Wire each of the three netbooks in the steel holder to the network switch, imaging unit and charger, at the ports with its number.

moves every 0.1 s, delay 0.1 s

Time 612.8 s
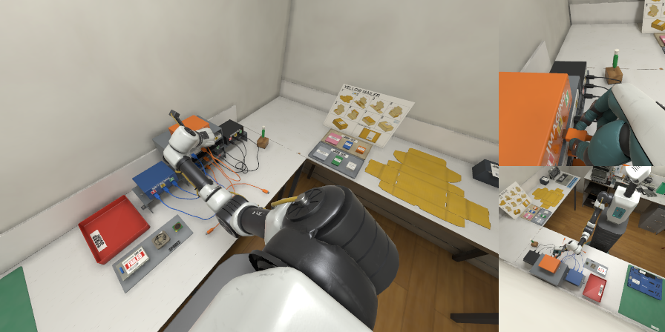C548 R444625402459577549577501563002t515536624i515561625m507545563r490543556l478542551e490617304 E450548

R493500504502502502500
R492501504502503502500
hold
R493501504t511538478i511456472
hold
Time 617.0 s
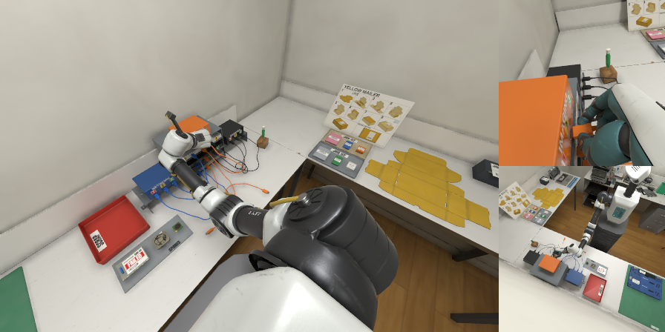C548 R441625403463572559585501553000t509546620i515570626m507545563r490543556l478542551e485615303 E450548

R494500500500500500500
hold
hold
hold
hold
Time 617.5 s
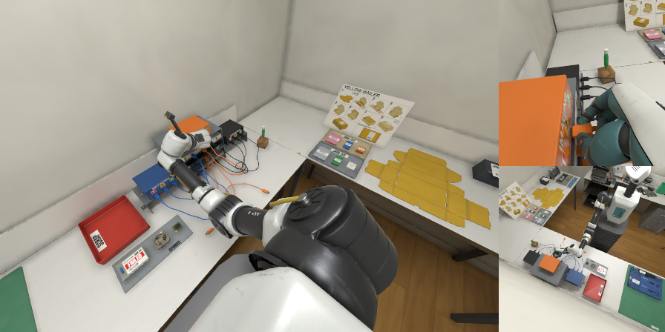C548 R441625403464572559585500552000t510546620i515570626m507545563r490543556l478542551e485615303 E450548

hold
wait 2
R493501501503501504500
R492501500505502507500
R491501500507503508500
R491501501506502507500
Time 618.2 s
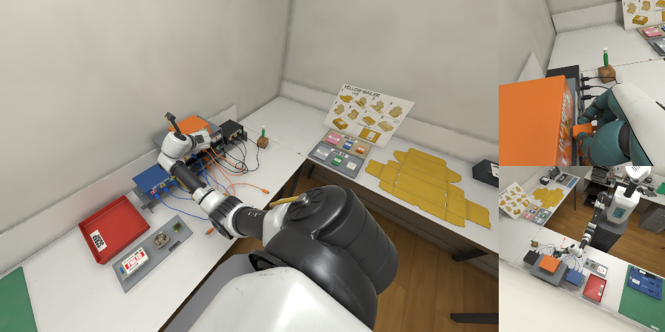C548 R441625403462569562587502550000t510547620i515570626m507545563r490543556l478542551e485616302 E450548

R491501502504500505500t514525485i512446470
hold
hold
hold
Rt514524486i513445469
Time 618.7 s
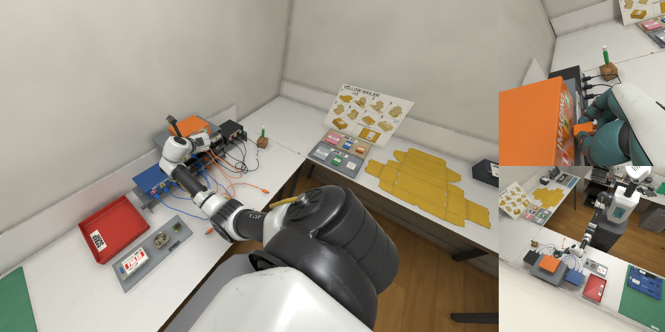C548 R440625403460563567588504548000t510548619i514571626m507545563r490543556l478542551e485617301 E450548

hold
Rt510528482i511447472
hold
hold
R493500502t512526484
